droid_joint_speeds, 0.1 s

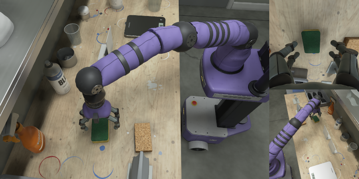R joints -30 63 27 32 -21 84 -146, 606 423 977, 2 8 -100, -99 -17 -3, 92, tips 18 -54 146, 18 54 147, -18 54 147, -18 -54 147. Torso joints 512. Camera 447 682 1665, 6 -52 -85, -99 -11 -1

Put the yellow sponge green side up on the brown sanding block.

[0.00, 0.00, 0.00, 0.00, 0.00, 0.00, 0.00, 0.27, 0.000, 0.000, 0.000, 0.000, 0.000, 0.000, 0.000, 0.000, 0.000, 0.000, 0.000, 0.000, 0.000]
